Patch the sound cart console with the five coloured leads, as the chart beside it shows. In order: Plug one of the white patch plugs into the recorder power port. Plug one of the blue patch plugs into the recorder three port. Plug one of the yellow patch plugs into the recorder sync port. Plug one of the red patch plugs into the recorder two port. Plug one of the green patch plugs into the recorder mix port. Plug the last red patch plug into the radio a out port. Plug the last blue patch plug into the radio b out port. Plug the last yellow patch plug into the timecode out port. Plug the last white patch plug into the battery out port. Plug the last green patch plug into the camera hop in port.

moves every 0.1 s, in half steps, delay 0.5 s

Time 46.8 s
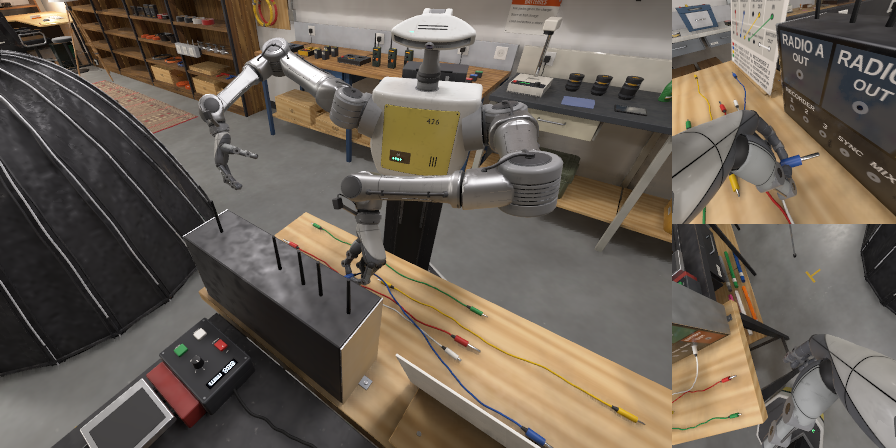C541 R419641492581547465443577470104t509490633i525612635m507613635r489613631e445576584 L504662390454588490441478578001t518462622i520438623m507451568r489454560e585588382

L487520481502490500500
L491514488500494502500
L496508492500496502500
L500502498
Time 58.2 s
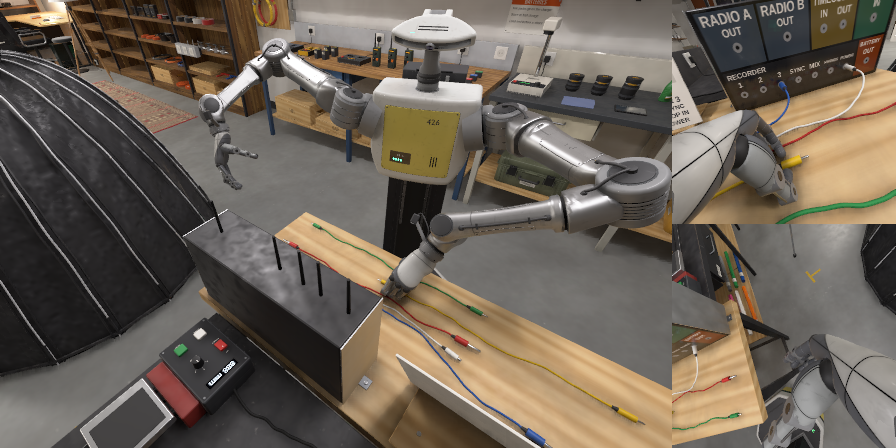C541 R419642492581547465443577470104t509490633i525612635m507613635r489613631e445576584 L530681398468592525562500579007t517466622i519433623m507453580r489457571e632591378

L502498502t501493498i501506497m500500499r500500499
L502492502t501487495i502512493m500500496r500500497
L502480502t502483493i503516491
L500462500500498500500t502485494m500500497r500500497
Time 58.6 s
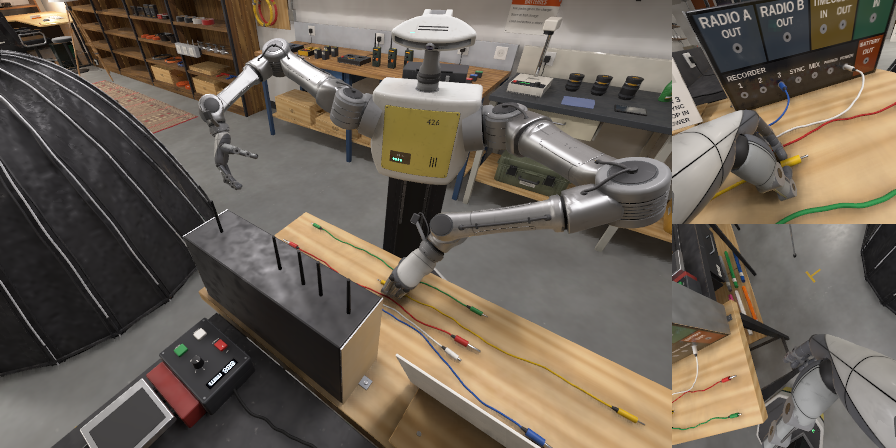C541 R419642492581547465443577470104t509490633i525612635m507613635r489613631e445576584 L530681399468592525562500578001t518462623i519437624m507453580r489457571e632591378

L498450500500496500500t501484494i502516492m500500497r500500497
L492448500502490500500t502484494m500500497r500500497
L486456501504482500500t501484494i500515492m500500497r500499497
L478470499504472500500t502486494i500514493m500500497r500499497
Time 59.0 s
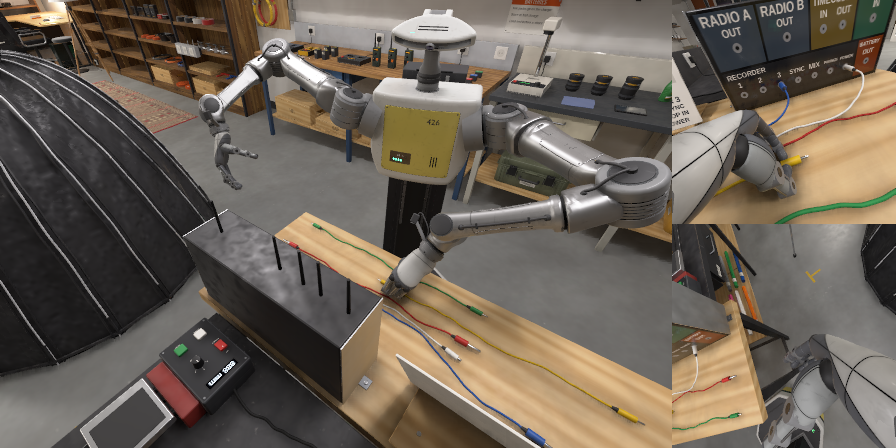C541 R418642492581547465443577470104t509490633i525612635m507613635r489613631e445576584 L530680399468592525562500579000t518460622i519438623m507453577r489457569e632590378

L472484499506466500500t502484493i501515491m500500497r500499497
L470492497506462498500t502484493m500500497r500499497e440512491
L468494497506462498500t502484493m500499497e434510493
L468492499506462500500t502484493i503515492r500499498e430512497
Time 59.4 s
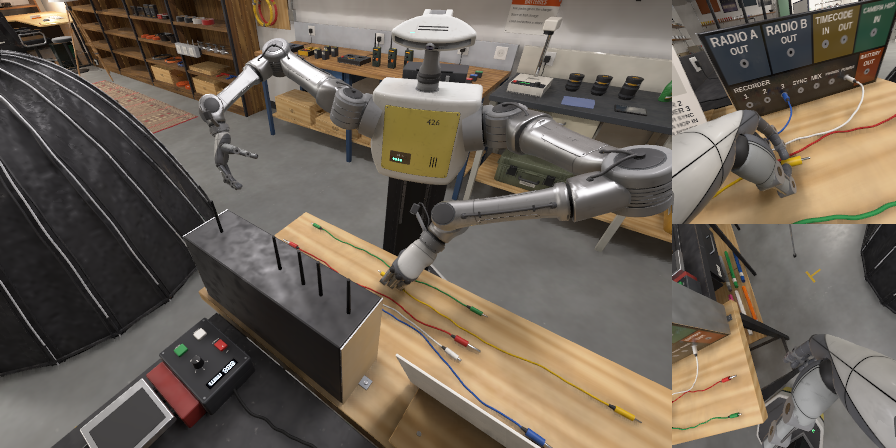C541 R419641492581547465443577470104t509490633i525612635m507613635r489613631e445576584 L529670398467591524558500582000t518460622i522439624m507453573r489457565e632584379

L468494499506460500500t502484493r500498499
L468492499506460500500t502484494
L468494499504460500500t502484494
L468492499504462500500t502484494
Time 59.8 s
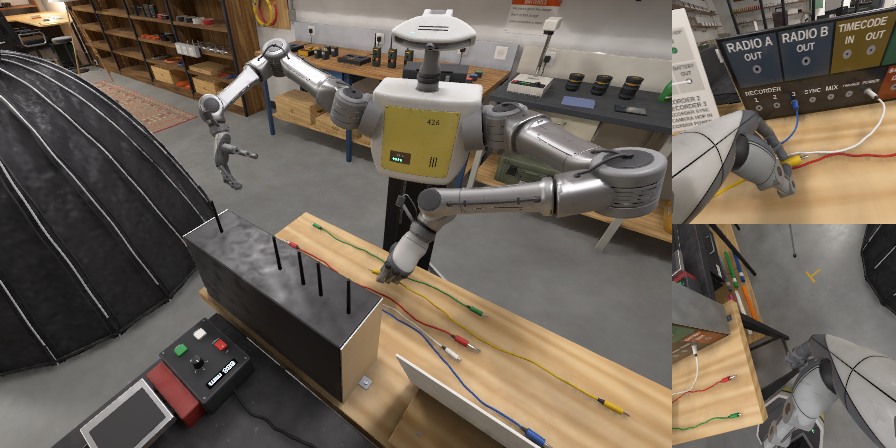C541 R418641492581547465443577470104t509490633i525612635m507613635r489613631e445576584 L523667397462591519536495593000t518460622i519439623m507453569r489455562e621586377

L468492499506462498500t502484493
L466492498506460498500t502484493
L466494498506460500500t502484493
L466494498504462500500t502484493
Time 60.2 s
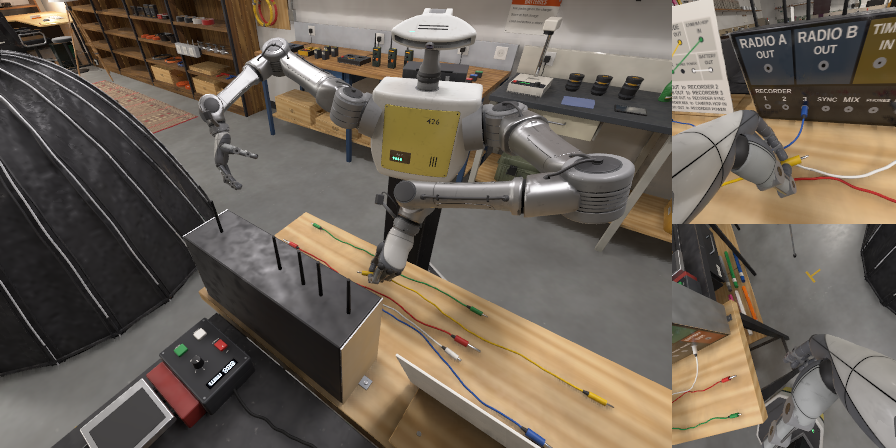C541 R419642492581547465443577470104t509490633i525612635m507613635r489613631e445576584 L515666396458590512509491599000t518460622i519439623m507452568r489453560e608589377

L468492499506462500500t502484493
L468492499506462500500t502484494
L468492497506460500500t502484494
L466492496504460500500t502484493
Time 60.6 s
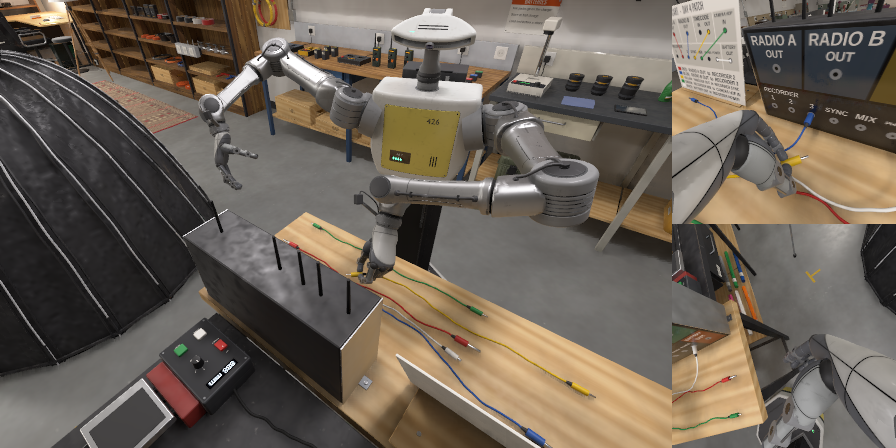C541 R419642492581547465443577470104t509490633i525612635m507613635r489613631e445576584 L508665396456590504481486597000t518460622i519439624m507452568r489453560e595591379

L466494496504462500500t502484493
L468498495506466500500t502484493
L472504491504470500500t502484493
L477514483504476500500t502484493
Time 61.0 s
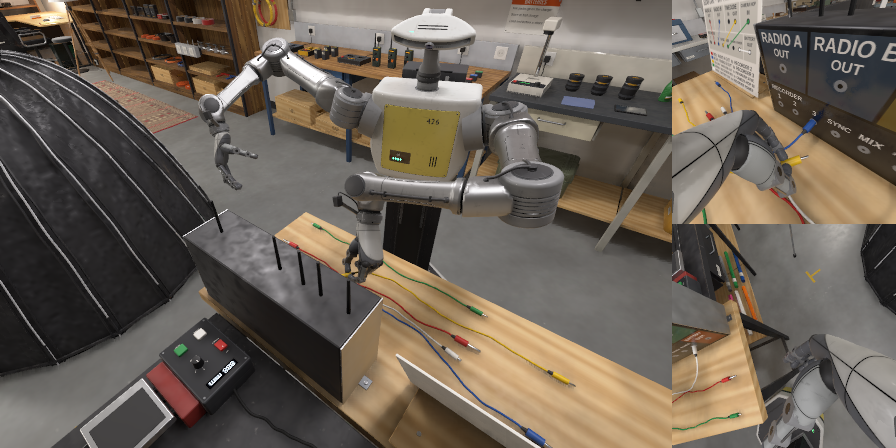C541 R419642492581547465443577470104t509490633i525612635m507613635r489613631e445576584 L501664395456590496456482588000t518460622i519439624m507452568r489453560e583593382

L479522479502482500500t502484494
L481524477502488500500t502484494
L485520479500490502500t502484493
L491514486500492502500t502484493
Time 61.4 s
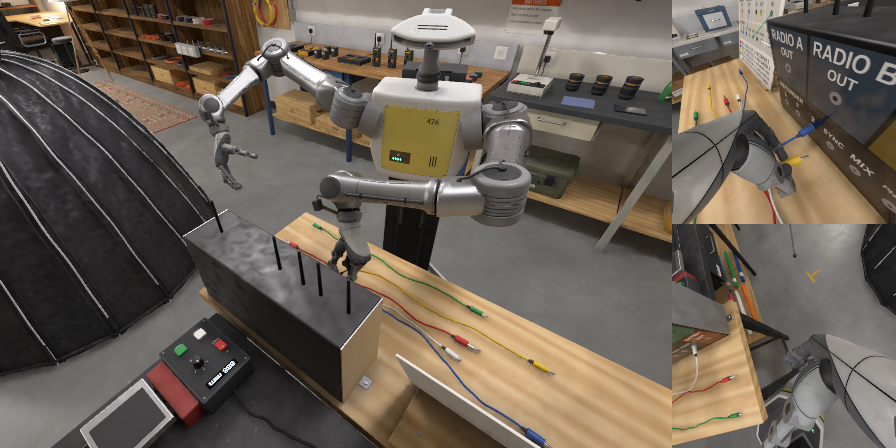C541 R418642492581547465443577470104t509490633i525612635m507613635r489613631e445576584 L494663393458590489434479572000t518460622i519439624m507452568r489453560e573596386

L494508492t502484493
Lt502484493
L500500500t502484493
Lt502484493
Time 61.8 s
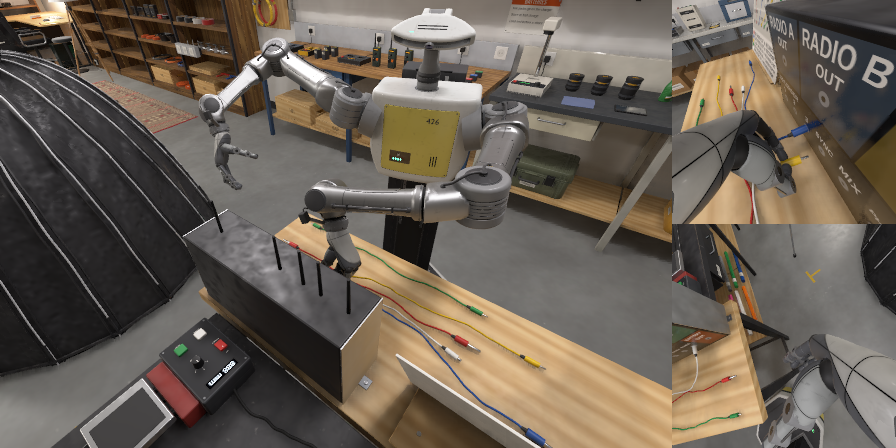C541 R418642492581547465443577470104t509490633i525612635m507613635r489613631e445576584 L489668388461591486426478563000t518460622i519439624m507452568r489453560e568600389

Lt502484493
Lt502484493
Lt502484493
L504498500500498500500t502484493
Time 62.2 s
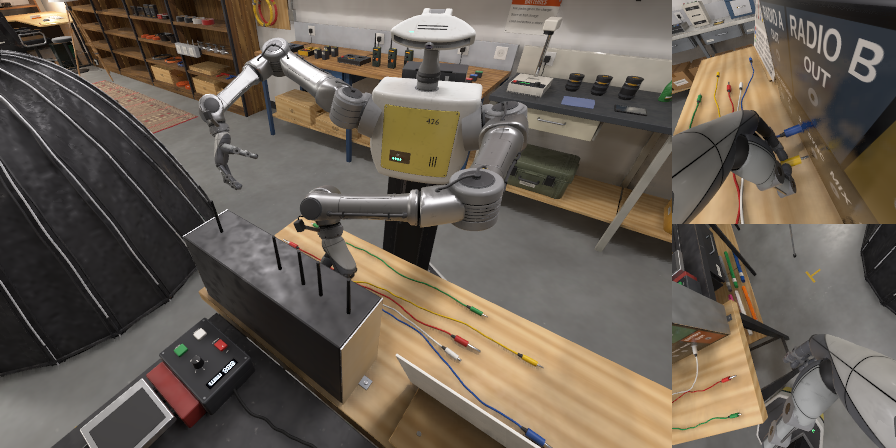C541 R419642492581547465443577470104t509490633i525612635m507613635r489613631e445576584 L487670386461591485424477561000t518460622i519439624m507452568r489453560e567601389

Lt502484493
Lt502484493
L500496500500496500500t502484493
L498496500500492500500t502484493
L496496500500492500500t502484493
L498498498500492500500t502484493
L498498496500494500500t502484493
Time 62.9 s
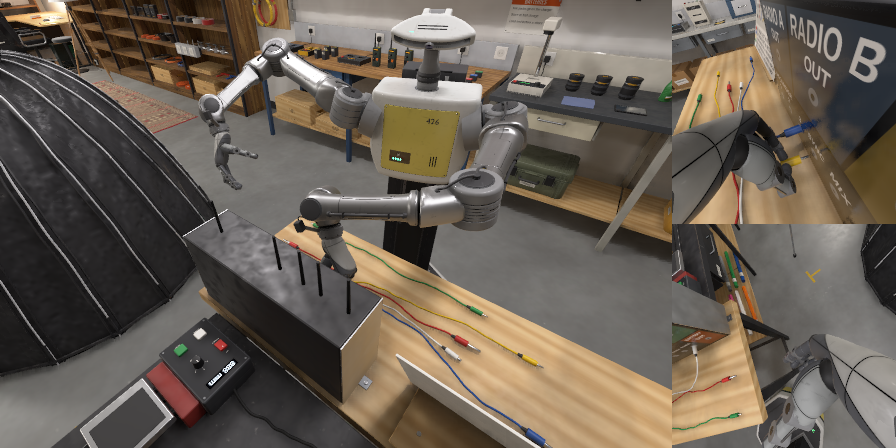C541 R418642492581547465443577470104t509490633i525612635m507613635r489613631e445576584 L488670386461591484424477560000t518460622i519439624m507452568r489453560e567601389

L498498494t502484493
L498496494t502484493
L498498494t502484493
L496498496t502484493
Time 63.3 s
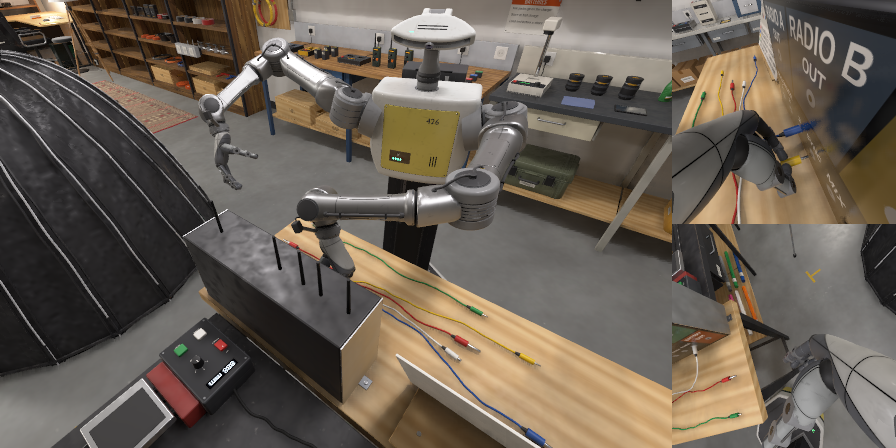C541 R418642492581547465443577470104t509490633i525612635m507613635r489613631e445576584 L487670386462591482420478556000t518460622i519439624m507452568r489453560e565601391

L496498496t502484493
Lt502484493
Lt502484494
Lt502484494
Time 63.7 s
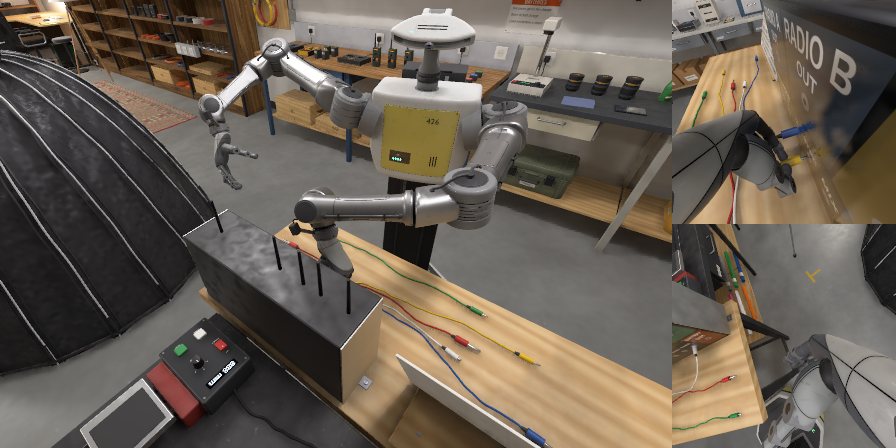C541 R419642492581547465443577470104t509490633i525612635m507613635r489613631e445576584 L486670384462591482420477555000t518460622i519439624m507452568r489453560e565601391

Lt502484494
Lt502481492i504518490
L500498494t503477489i505522487
L496498492t503476488i505522486
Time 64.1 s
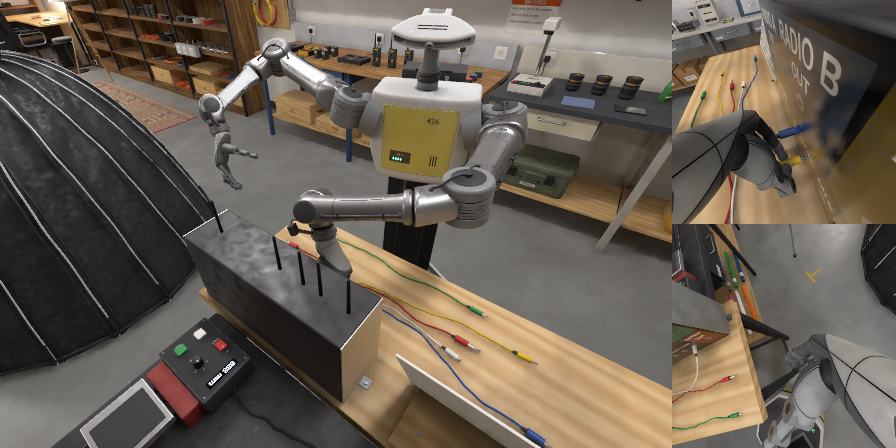C541 R419641492581547465443577470104t509490633i525612635m507613635r489613631e445576584 L485670384462591482420478555000t518460622i519439624m507452568r489453560e564601391

L495498488t503475488i505523486
L493498488t503475488
L491498484t503475488
L491498482t503475488
L491500484t503476488i505523485
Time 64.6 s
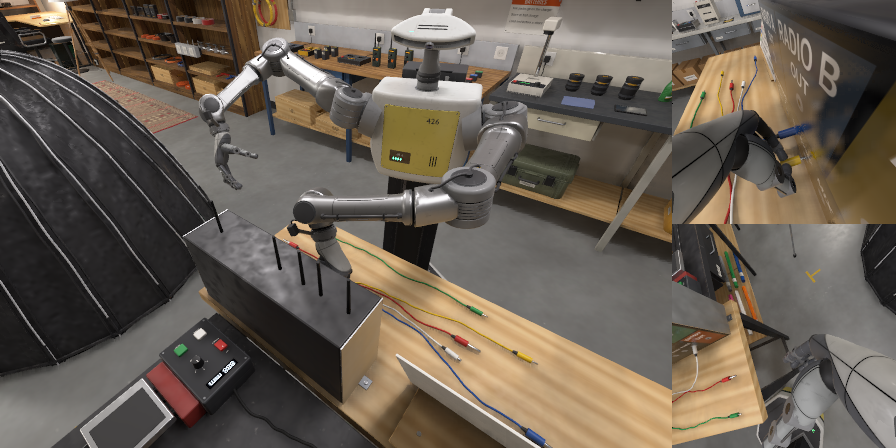C541 R419641492581547465443577470104t509490633i525612635m507613635r489613631e445576584 L485669383462591482420478555000t518460622i519439623m507452568r489453560e564601392

L494500490t503475488
Lt503476488
Lt503476488
Lt503476488
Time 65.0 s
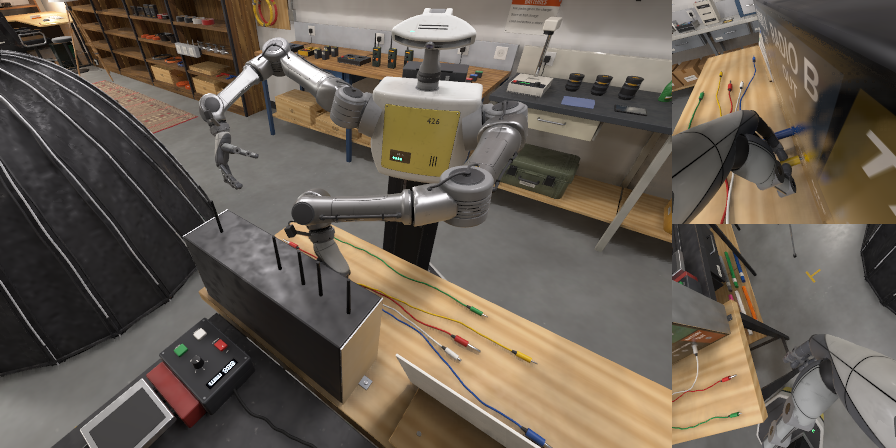C541 R419641492581547465443577470104t509490633i525612635m507613635r489613631e445576584 L483669382462591482420478555000t518460622i519439623m507452568r489453560e563602392

L498498494t503476489
L502498498t503476489i505523486
L504498500t503475488
L506498504t503475488
L506498504t503475488
Lt502477489i504521487
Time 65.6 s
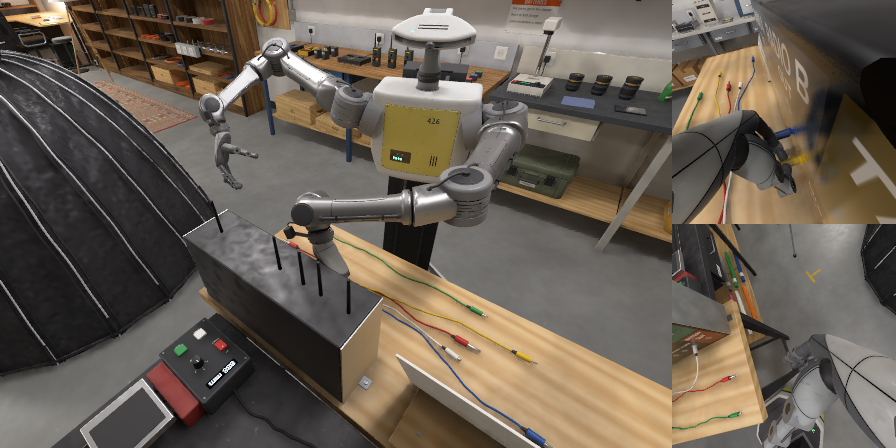C541 R419641492581547465443577470104t509490633i525612635m507613635r489613631e445576584 L483670382462591482420478555000t518460622i519439623m507452568r489453560e563602392

Lt502483492i503516491m500499499r500500499
Lt502484493i503515492
Lt501489496i500511495
Lt501490496i500510495
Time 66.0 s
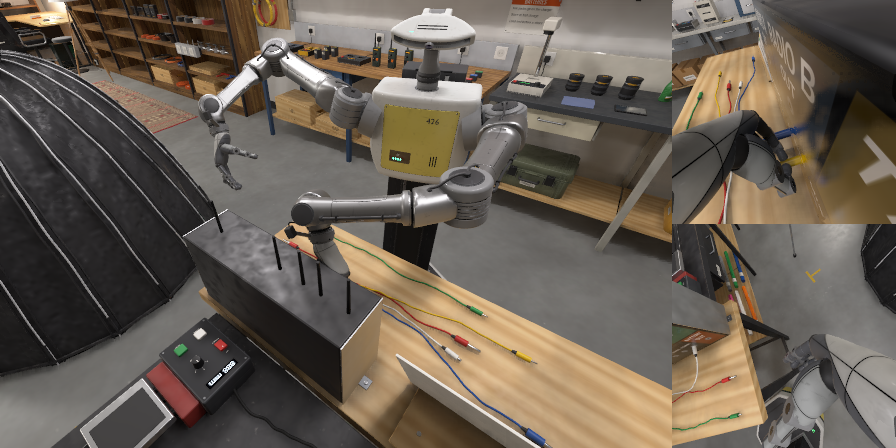C541 R418642492581547465443577470104t509490633i525612635m507613635r489613631e445576584 L484670382462591482420478555000t518460622i519439623m507452568r489453560e563601392

Lt501497499i501504499
L502498500t500500499i501500500
L502496500i501500500
Lt500500499i501499499
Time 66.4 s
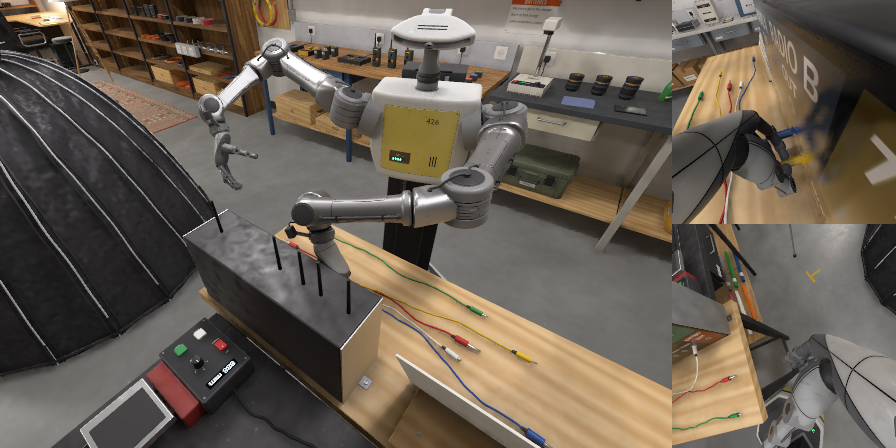C541 R418642492581547465443577470104t509490633i525612635m507613635r489613631e445576584 L484670382462591482420478555000t518460622i520439624m507451567r489453559e563601392

Lt500501500
L504494500t499503500i500498499
L508488502t499506500i499493500m500501504r500502504
L512480507t499507500i498492500m500502508r500502505
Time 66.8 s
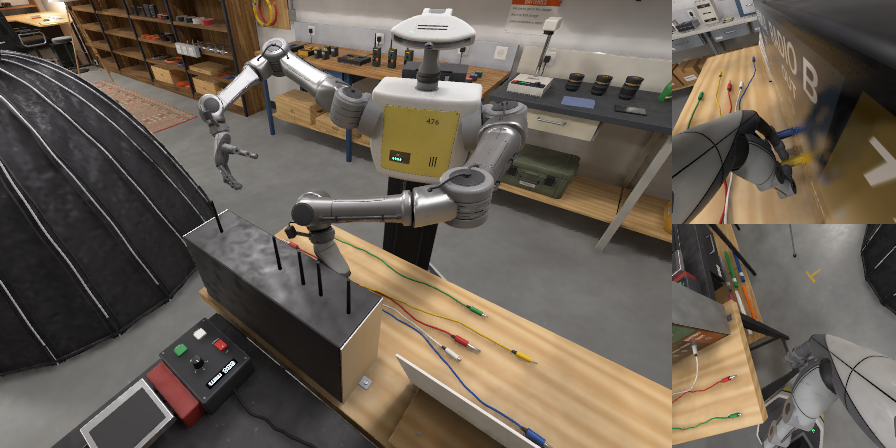C541 R419641492581547465443577470104t509490633i525612635m507613635r489613631e445576584 L484670382462591482420478555001t518461622i521438625m507451567r489453559e563601392

L513470513500504500500i497494500m500502508r500501506
L513466519498508500500m500501507r500501506
L509468526498516500500m500500505r500501506
L501476532496524502500t500501500i499500500
L494484538496532502500m500500502r500501503
